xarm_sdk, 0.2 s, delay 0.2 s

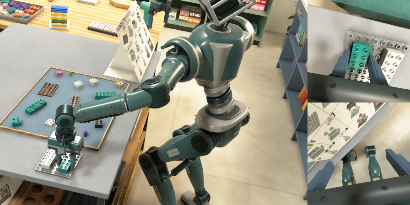R 411 -67 248, 0 0 -100, 0 -100 0, 110. L 90 745 24, -1 0 -100, 85 52 -1, 38. Base. Camera -687 1328 979, 49 -66 -57, -74 -66 13
right.set_servo_cartesian([411.1, -66.8, 248.3, 180.0, 0.0, 0.0])
right.set_gripper_position(850)
left.set_servo_cartesian([90.2, 744.8, 23.6, -179.6, 0.0, 121.3])
left.set_gripper_position(296)
base.move(0.0, 0.0, 0.0)

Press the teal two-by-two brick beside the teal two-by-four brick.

right.set_servo_cartesian([411.0, -67.2, 248.6, 180.0, 0.0, 0.0])
left.set_servo_cartesian([90.0, 744.4, 36.5, -179.7, 0.0, 121.3])
base.move(0.0, -0.1, 0.0)
